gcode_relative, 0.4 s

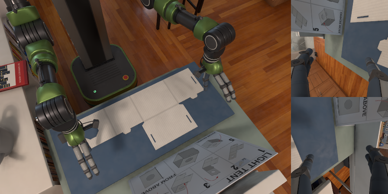R 768 -239 132, 71 0 -70, 70 0 71, 126, tips 0 -75 146, 12 74 147, -12 74 147. L 767 303 131, 71 0 -71, -71 0 -71, 126, tips 0 75 145, 12 -74 147, -12 -74 147. Base. Camera 928 -118 826, -36 21 -91, 48 88 1

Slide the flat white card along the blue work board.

T1 G91 G1 X0.4 Y0.4 Z-20.8
T2 G91 G1 X0.0 Y0.1 Z-20.4
